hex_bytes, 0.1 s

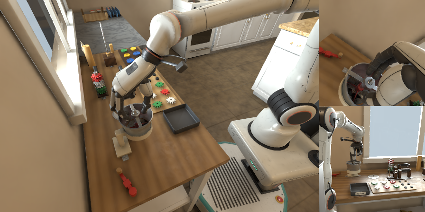R -90 402 383, 0 100 0, -92 0 -39, 41, tips 22 35 176, 34 97 178, 9 98 178, -14 57 93, -30 55 84. Camera 1414, -1 70 72, 100 1 0

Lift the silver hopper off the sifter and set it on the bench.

80380C800800800800D278008408008007C08008007C0800800800800800800800
